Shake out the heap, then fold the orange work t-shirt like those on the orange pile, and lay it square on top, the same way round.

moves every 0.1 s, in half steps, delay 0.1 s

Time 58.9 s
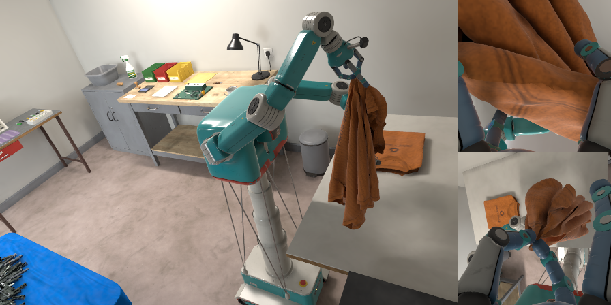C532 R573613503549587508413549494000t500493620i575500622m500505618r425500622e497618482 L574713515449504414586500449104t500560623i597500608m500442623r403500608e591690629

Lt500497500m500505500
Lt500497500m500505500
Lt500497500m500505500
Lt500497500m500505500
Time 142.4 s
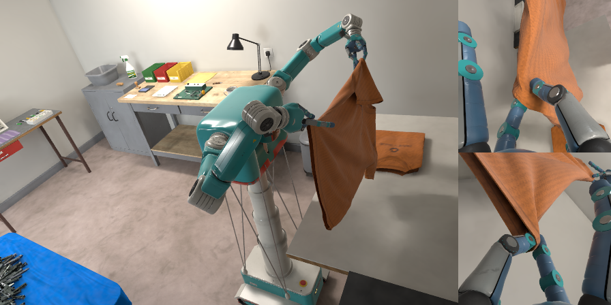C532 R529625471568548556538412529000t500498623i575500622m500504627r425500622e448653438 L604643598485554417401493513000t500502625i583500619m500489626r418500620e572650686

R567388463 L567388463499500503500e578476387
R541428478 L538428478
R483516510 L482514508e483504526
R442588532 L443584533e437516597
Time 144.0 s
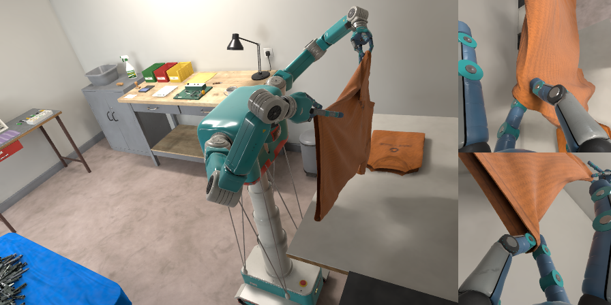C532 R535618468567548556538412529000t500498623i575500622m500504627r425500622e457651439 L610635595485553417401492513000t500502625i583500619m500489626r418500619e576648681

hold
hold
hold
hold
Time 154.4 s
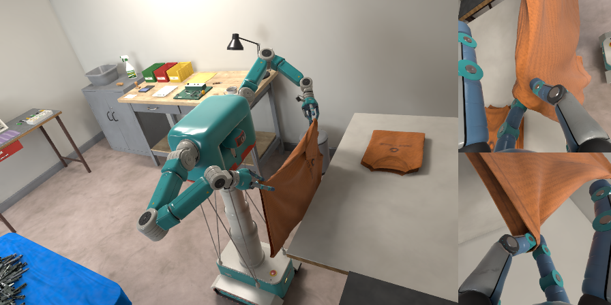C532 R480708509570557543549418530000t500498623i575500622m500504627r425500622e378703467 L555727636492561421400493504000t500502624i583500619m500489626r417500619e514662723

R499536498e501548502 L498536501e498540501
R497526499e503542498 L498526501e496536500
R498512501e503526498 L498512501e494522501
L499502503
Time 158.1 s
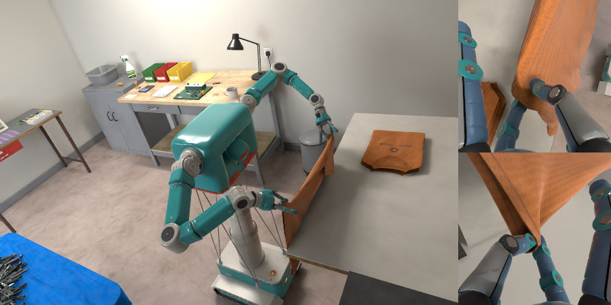C532 R499728498575557534552418524000t500498623i575500622m500504627r425500622e391720466 L572747626506567426408475469000t500502624i583500619m500489626r417500619e528680715

hold
hold
L497496502
L493494504
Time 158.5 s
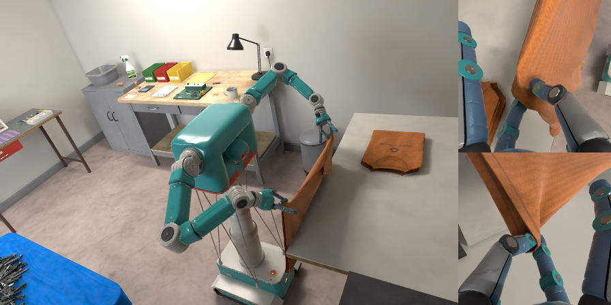C532 R499728498575557534552418524000t500498623i575500622m500504627r425500622e391720466 L572747626506567426408475469000t500502624i583500619m500489626r417500619e527680715

hold
hold
hold
hold
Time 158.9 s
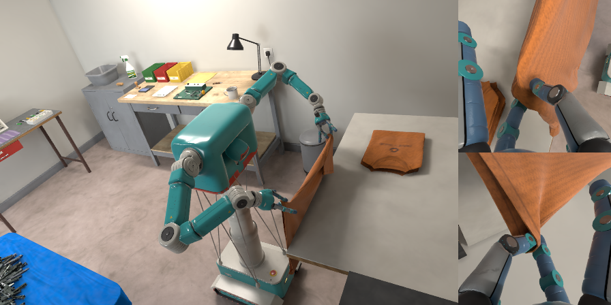C532 R499728498575557534552418524000t500498623i575500622m500504627r425500622e391720466 L571747626506567426408475469000t500502624i583500619m500489626r417500619e527679716

B505500500
B517500500
R503500498 B530500500
B541500500
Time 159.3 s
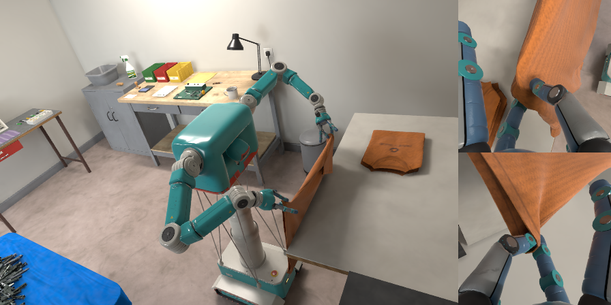C532 R502728496575557534551418524000t500498623i575500622m500504627r425500622e397720462 L575746624507567426408475469000t500502624i583500619m500489626r417500619e533679712

B551500500
B558500500
B560500501
B560500501
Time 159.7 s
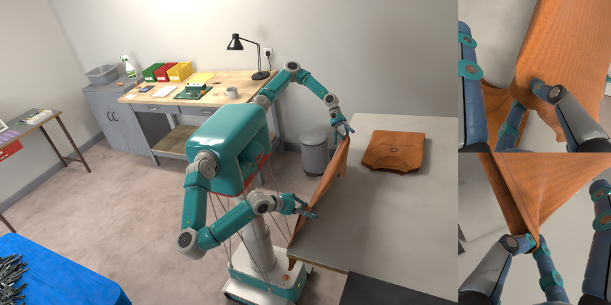C532 R522728484575557534552418524000t500498623i575500622m500504627r425500622e418720450 L595747612506567426408475469000t500502624i583500619m500489626r417500619e554679700

B555500501
B549500501
B539500501
L497496502 B526500501
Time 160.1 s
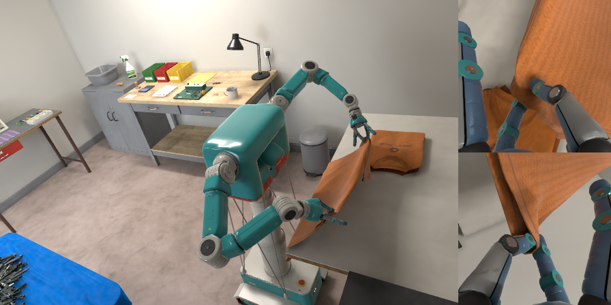C532 R542729472575557534552418524000t500498623i575500622m500504627r425500622e436720440 L615747600506567426408475469000t500502624i583500619m500489626r417500619e571679689

B513500501
hold
hold
hold
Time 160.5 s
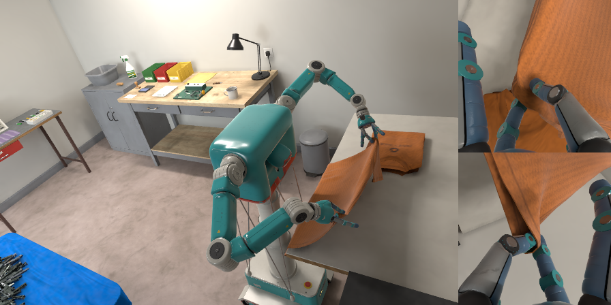C532 R546728470575557534552418524000t500498623i575500622m500504627r425500622e439720438 L618747598506567426408475469000t500502624i583500619m500489626r417500619e574679688

hold
hold
hold
hold
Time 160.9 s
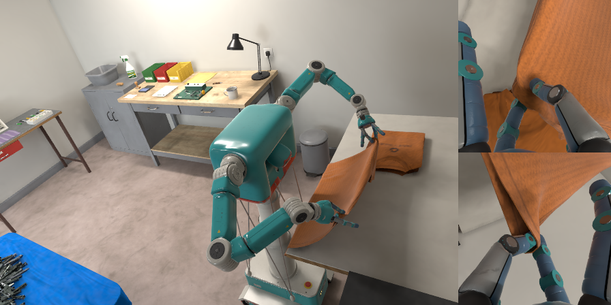C532 R546728470575557534552418524000t500498623i575500622m500504627r425500622e439720438 L619747598506567426408475469000t500502624i583500619m500489626r417500619e574679688

hold
hold
hold
hold
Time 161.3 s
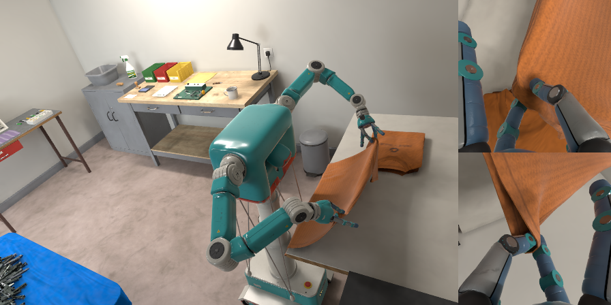C532 R546728470575557534552418524000t500498623i575500622m500504627r425500622e439720438 L619747598506567426408475469000t500502624i583500619m500489626r417500619e574679688

hold
hold
hold
hold
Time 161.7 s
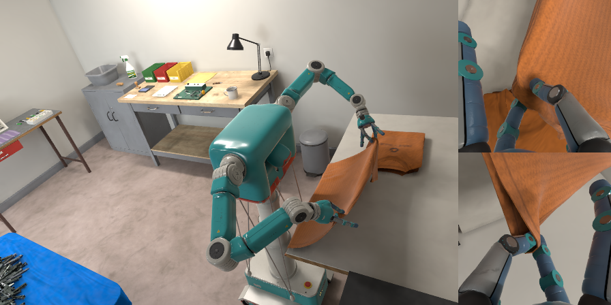C532 R546728470575557534552418524000t500498623i575500622m500504627r425500622e439720438 L619747598506567426408475469000t500502624i583500619m500489626r417500619e574679688

hold
hold
hold
hold
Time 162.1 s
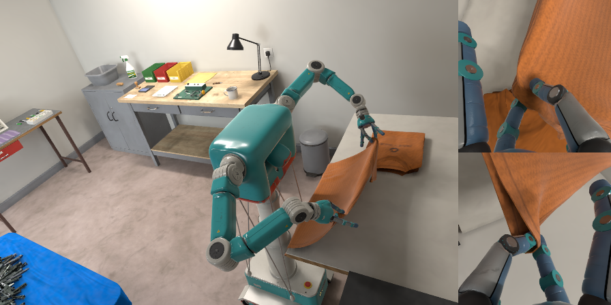C532 R546728470575557534552418524000t500498623i575500622m500504627r425500622e439720438 L619747598506567426408475469000t500502624i583500619m500489626r417500619e574679688

hold
hold
hold
hold
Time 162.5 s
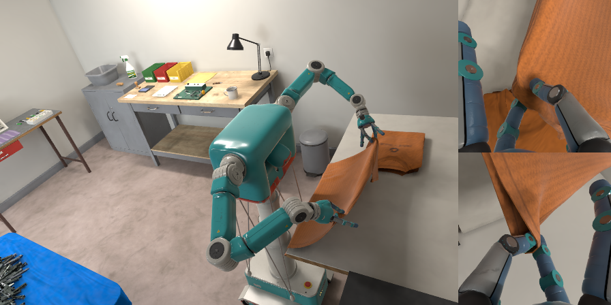C532 R546728470575557534552418524000t500498623i575500622m500504627r425500622e439720438 L619747598506567426408475469000t500502624i583500619m500489626r417500619e574679688

hold
hold
hold
hold
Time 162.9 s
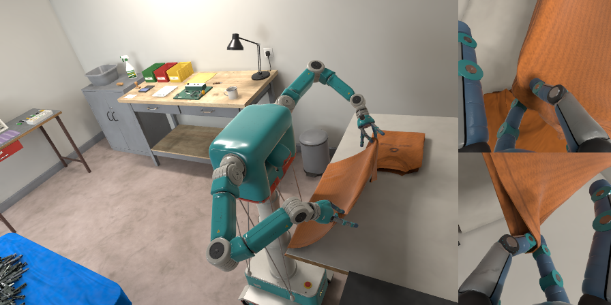C532 R546728470575557534552418524000t500498623i575500622m500504627r425500622e439720438 L619747598506567426408475469000t500502624i583500619m500489626r417500619e574679688

hold
hold
hold
hold
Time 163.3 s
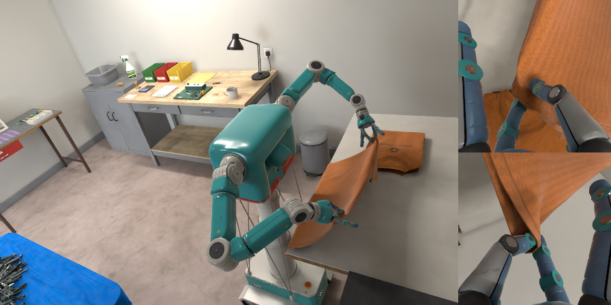C532 R546728470575557534552418524000t500498623i575500622m500504627r425500622e439720438 L619747598506567426408475469000t500502624i583500619m500489626r417500619e574679688

hold
hold
hold
hold
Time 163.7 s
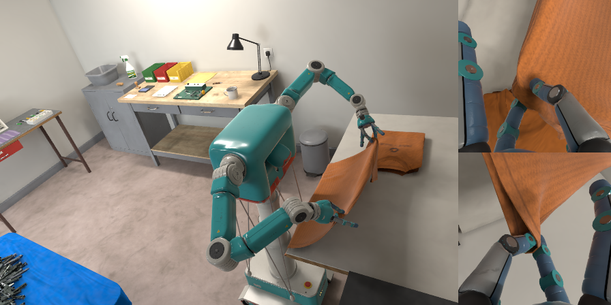C532 R546728470575557534552418524000t500498623i575500622m500504627r425500622e439720438 L619747598506567426408475469000t500502624i583500619m500489626r417500619e574679688

hold
hold
hold
hold
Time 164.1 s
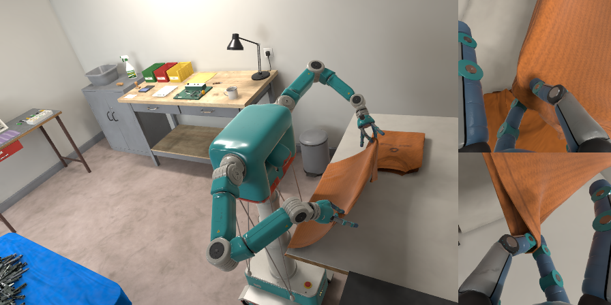C532 R546728470575557534552418524000t500498623i575500622m500504627r425500622e439720438 L619747598506567426408475469000t500502624i583500619m500489626r417500619e574679688

hold
hold
hold
hold
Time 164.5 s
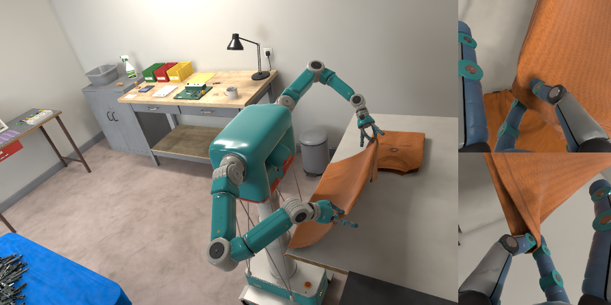C532 R546728470575557534552418524000t500498623i575500622m500504627r425500622e439720438 L619747598506567426408475469000t500502624i583500619m500489626r417500619e574679688

R502498499 L500498500
R516510491500502500500 L509502495501496502500
R530522485500506500500 L517506490500492504500
R537528481500508500500 L522508487500490504500
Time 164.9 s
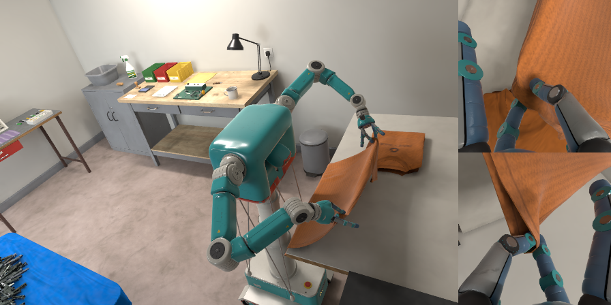C532 R548730469575557533552418524000t500498623i575500622m500504627r425500622e441722438 L620748597507568427409474467000t500502624i583500619m500489626r417500619e576681687

R536528479500508500500 L522508487502490503500
R536528479500506500500 L521506488502490503500
R536526479500506500500 L521506488500490504500
R537526481500506500500 L522508487500490504500
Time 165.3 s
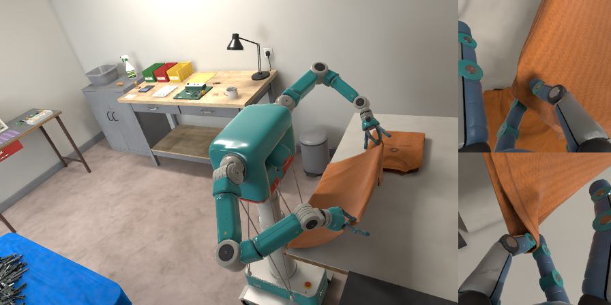C532 R556736465576557530553418521000t500498623i575500622m500504627r425500622e446725439 L624750595510568428412472461000t500502624i583500619m500489626r417500619e578682684

R537528481500508500500 L522508487500490504500
R536528479500508500500 L522508487502488503500
R536528479499508498500 L521508488502490503500
R536526479499508498500 L522508490500490504500
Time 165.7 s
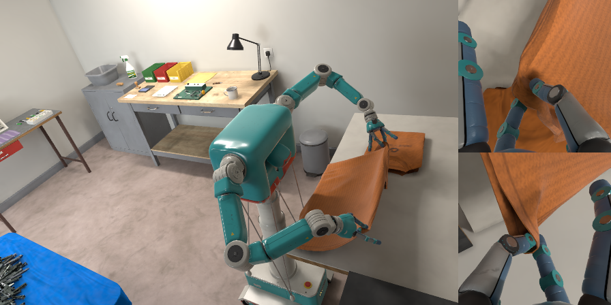C532 R565744460578557526554418518000t500498623i575500622m500504627r425500622e454730441 L630752591514570430417469454000t500502624i583500619m500489626r417500619e583684680

R536528479500508500500 L521508488500490504500
R537526481500506500500 L521506488502490503500
R537528481500506500500 L521506488502490503500
R536528479500508500500 L522508487500490504500
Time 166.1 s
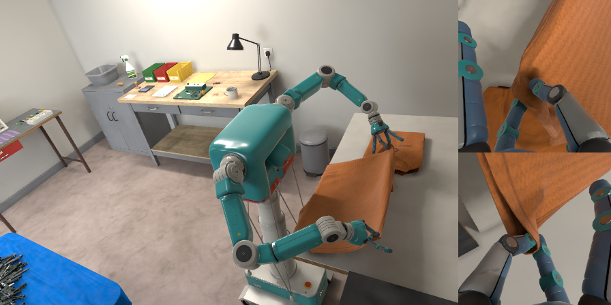C532 R573749456579557522555418515000t500498623i575500622m500504627r425500622e459732443 L634754589516571431421467448000t500501624i583500619m500489626r417500619e585685677

R537528481500508500500 L522508487501490506500
R537526481498506501500 L522508490501490506500
R536526479498506501500 L521508488502490503500
R535526480500508500500 L521508488502490503500
